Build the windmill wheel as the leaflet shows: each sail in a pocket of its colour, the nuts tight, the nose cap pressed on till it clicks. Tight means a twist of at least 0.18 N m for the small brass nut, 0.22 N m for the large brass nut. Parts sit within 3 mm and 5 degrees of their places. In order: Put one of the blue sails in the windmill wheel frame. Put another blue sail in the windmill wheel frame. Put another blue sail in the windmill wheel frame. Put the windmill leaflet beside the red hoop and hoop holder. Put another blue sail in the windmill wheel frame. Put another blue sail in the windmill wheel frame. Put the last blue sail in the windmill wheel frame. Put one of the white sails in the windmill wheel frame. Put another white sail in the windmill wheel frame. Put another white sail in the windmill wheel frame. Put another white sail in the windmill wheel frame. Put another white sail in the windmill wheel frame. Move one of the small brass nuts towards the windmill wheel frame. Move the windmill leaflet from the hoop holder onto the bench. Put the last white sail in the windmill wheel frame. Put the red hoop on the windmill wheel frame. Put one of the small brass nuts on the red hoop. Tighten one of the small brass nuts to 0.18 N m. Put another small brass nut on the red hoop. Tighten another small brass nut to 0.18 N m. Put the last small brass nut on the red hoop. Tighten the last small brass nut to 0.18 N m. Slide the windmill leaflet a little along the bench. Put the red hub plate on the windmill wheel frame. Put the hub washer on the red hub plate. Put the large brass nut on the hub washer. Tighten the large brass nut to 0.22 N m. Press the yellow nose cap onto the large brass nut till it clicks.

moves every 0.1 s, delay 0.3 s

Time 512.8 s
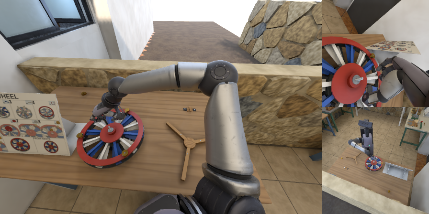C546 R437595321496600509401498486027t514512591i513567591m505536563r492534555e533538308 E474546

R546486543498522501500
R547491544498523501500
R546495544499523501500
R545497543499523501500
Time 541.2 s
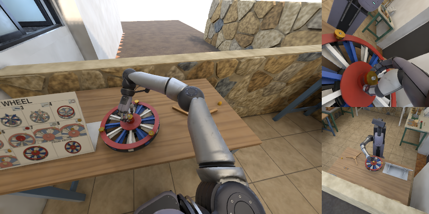C546 R455610336500600500466500406031t512517605i520560606m505561606r492534555e521564319 E474546

R500500500500504500500t501515497i499493498m500494498r500500498
R500499500500522499500t502518496i499491498m499491497r500500497
R499499499501543499500e542495500
R500499499501559500500t502517496i498489498r500500498
R500499499500566501500r500500498
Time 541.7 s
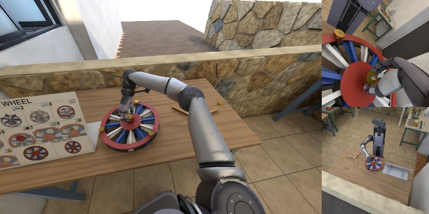C546 R455610336500600500461500408028t512519604i521559605m505560605r492534553e523564319 E474546

R500499499500569501500r500500498
R499499499500569501500e540470484
R499499499500566501500i498489497r500500498
R499499499500561501500e506447475
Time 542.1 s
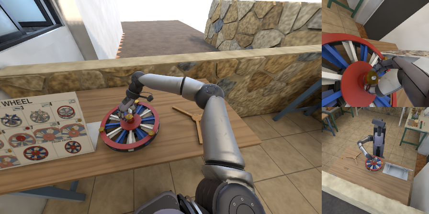C546 R455610336501600500411501455027t512519604i521559606m505559605r492534551e540560317 E474546

R499499499500558501500
R499499499500555501500t503517496r500501498
R500499499500554501500e448428452
R500499500500556501500
